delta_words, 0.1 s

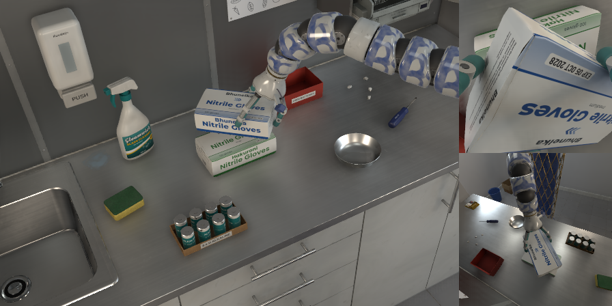R 9 1015 1250, -37 92 11, -89 -38 24, 125, tips 0 -63 150, 65 34 149, -66 34 148. Camera 1184, -5 68 73, 100 7 0

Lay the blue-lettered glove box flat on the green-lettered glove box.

R left 1 down 5 tipaway 0 close 15t500507500i476495503m524495504
